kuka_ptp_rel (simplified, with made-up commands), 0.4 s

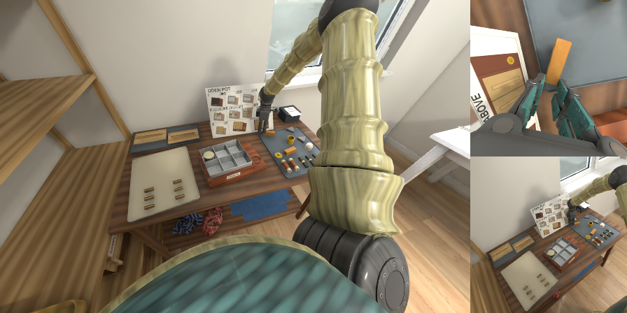R joints 135 35 -11 87 -23 -42 118, 722 -638 53, 0 0 -100, -72 70 0, 24. Torso joints 581. Head -33 46. Camera 119 -45 651, 59 -38 -72, -54 -84 0

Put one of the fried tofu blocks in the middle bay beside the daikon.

PTP_REL {A1 5.35, A2 -0.10, A3 0.70, A4 0.29, A5 -2.62, A6 -7.14, A7 -6.06}
GRIP(22.4)
